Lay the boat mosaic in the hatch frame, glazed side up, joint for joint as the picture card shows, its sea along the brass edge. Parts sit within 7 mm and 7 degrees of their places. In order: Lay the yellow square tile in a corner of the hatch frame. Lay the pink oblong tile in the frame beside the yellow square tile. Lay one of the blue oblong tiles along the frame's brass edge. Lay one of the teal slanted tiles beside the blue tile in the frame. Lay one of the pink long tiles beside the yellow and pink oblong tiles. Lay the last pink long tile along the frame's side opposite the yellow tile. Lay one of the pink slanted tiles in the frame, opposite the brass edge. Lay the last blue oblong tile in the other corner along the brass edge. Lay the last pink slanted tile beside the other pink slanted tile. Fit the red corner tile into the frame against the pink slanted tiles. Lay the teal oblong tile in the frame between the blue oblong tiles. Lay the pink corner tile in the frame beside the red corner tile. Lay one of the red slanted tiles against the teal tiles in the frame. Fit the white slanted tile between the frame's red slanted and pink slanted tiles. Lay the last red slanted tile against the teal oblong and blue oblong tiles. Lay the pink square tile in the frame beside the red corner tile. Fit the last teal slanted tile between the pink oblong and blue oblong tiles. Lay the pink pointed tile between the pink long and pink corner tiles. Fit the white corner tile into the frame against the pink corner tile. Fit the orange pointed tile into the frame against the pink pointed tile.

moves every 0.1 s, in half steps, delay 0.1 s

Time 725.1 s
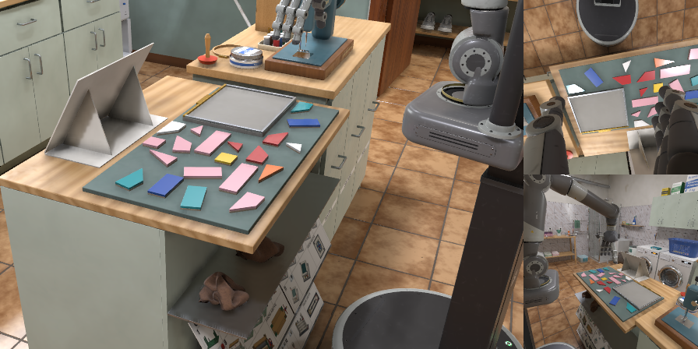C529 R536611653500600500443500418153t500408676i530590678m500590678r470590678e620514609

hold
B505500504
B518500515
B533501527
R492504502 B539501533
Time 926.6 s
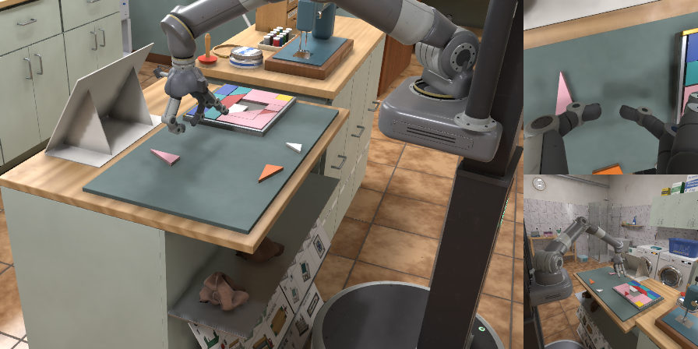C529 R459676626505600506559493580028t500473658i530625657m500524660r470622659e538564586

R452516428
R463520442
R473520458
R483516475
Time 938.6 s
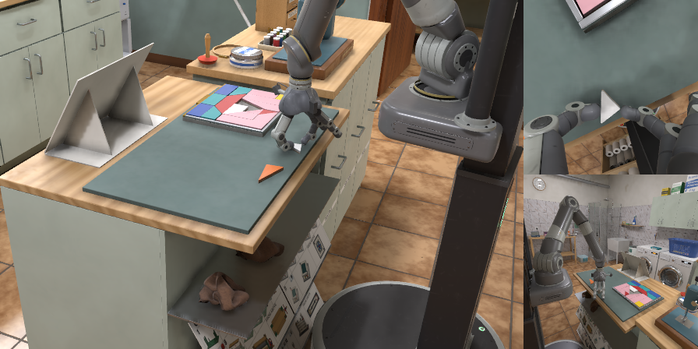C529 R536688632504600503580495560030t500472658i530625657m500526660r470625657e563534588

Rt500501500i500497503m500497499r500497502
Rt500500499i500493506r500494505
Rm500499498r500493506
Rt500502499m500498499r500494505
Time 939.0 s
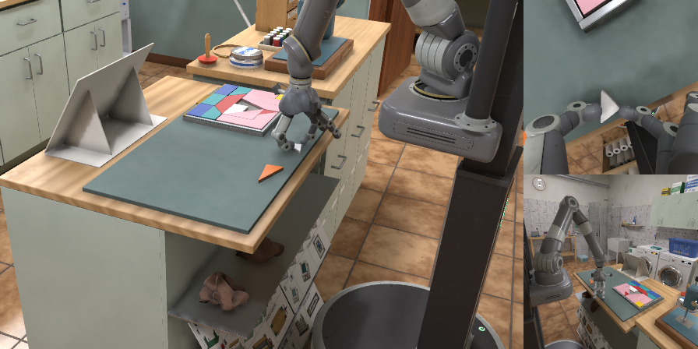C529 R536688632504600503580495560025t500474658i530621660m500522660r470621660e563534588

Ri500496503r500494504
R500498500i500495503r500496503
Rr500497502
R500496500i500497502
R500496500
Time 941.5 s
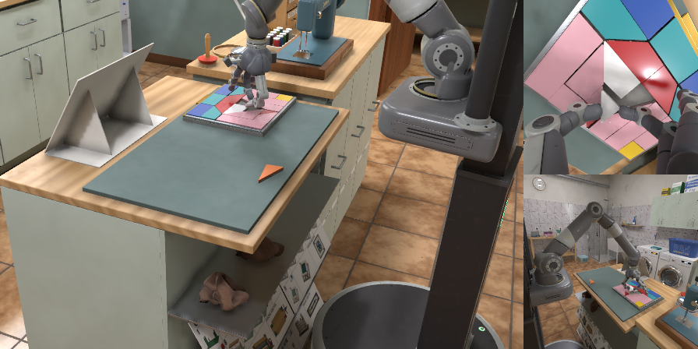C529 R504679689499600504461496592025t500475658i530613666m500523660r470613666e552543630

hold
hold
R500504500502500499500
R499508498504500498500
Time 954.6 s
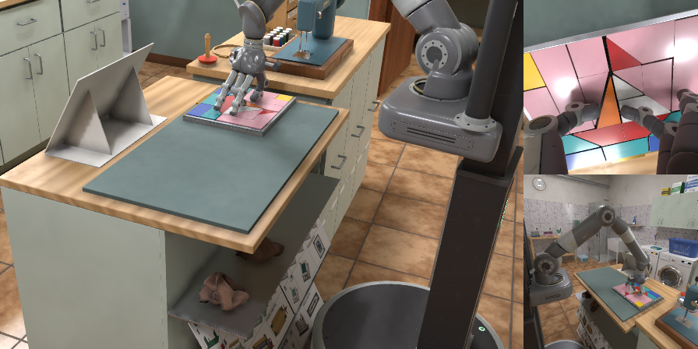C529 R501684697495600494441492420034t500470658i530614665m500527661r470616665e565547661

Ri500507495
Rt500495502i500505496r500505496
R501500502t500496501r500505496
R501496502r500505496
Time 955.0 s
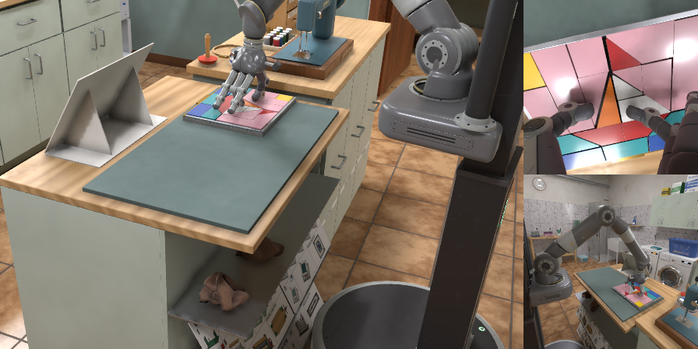C529 R501683696496600494441493420049t500462658i530624658m500534661r470620661e565547661

R500484500t500498500
R499464498500500500500t500501499
R497442499t500503499
R494428501502500499500
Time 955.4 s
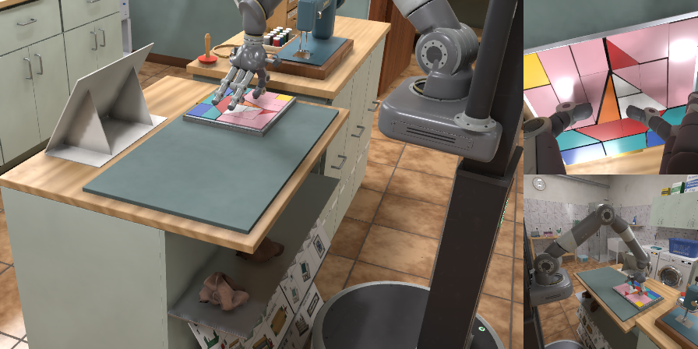C529 R501680697496600494441493420052t500460658i530624657m500535661r470624657e566545659

R489420501503500496500t500503500e510470466
R487412500503500496500e509470464
R486412498503500496500t500501500
R485414501503500496500
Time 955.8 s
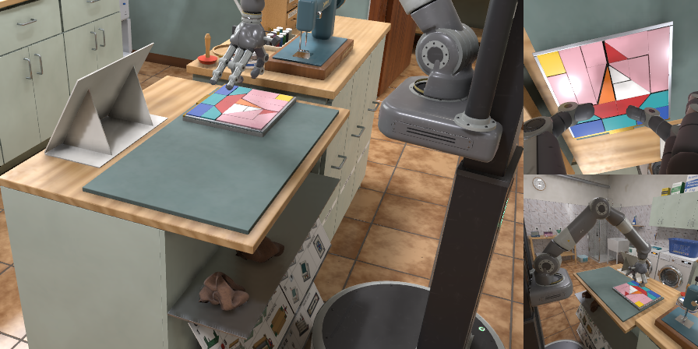C529 R499662697497600496441495420049t500463658i530624657m500535661r470625657e570538653

R485424501503500496500
R484436499503500496500
R488448499503500496500
R492464502503500496500
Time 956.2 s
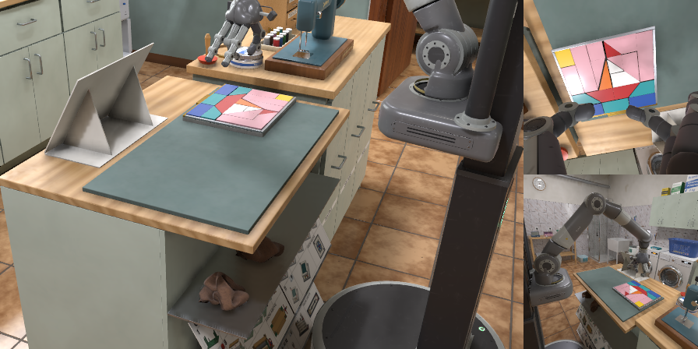C529 R496645696498600499441498420048t500463658i530624657m500535661r470625657e572534648

R494480501
R496492500
R500498500
hold
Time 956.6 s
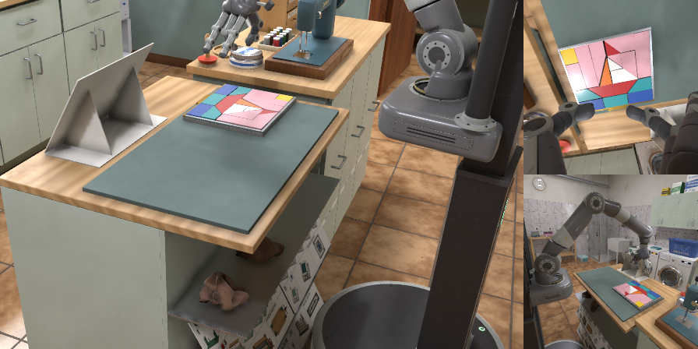C529 R494639697500600500441500420048t500463658i530624657m500535661r470625657e572533647

hold
hold
hold
hold
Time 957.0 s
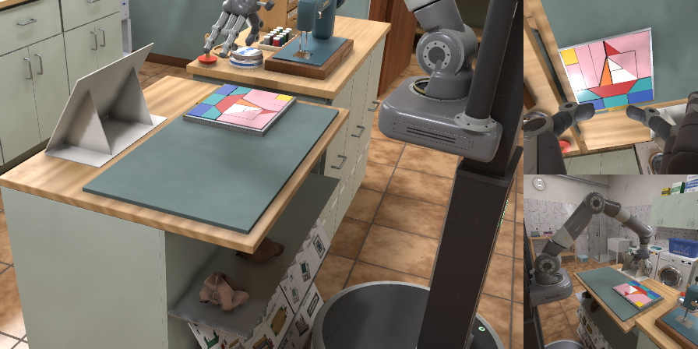C529 R494639697500600500441500420048t500463658i530624657m500535661r470625657e572533647

hold
hold
hold
hold
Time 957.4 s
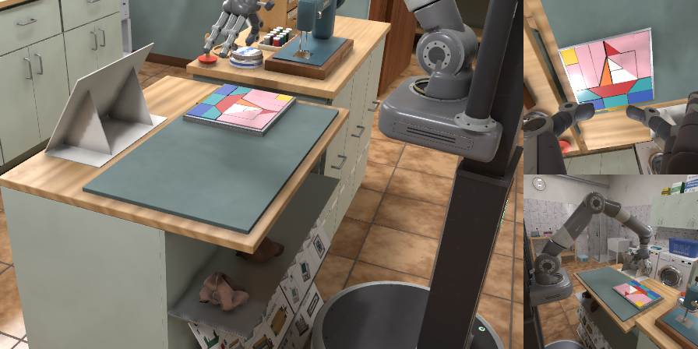C529 R495639697500600500441500420048t500463658i530624657m500535661r470625657e572533647

done
